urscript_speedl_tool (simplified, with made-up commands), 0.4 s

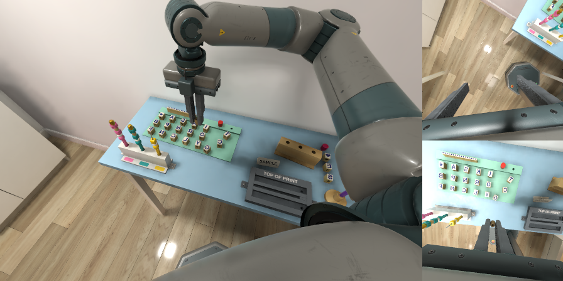R -43 389 375, 1 100 0, 95 -1 -32, 14. L -556 261 114, 0 100 0, 94 0 35, 128. Base. Camera 650, 0 80 60, 100 0 0

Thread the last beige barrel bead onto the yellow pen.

right: speedl(in_tool([-0.088, -0.242, 0.008, -0.01, 0.01, -0.16]), a=5)
right: rq_move(235)
left: speedl(in_tool([0.000, -0.001, 0.000, 0.00, 0.00, 0.00]), a=5)
left: rq_move(0)
set_base([0.000, 0.000, 0.000])
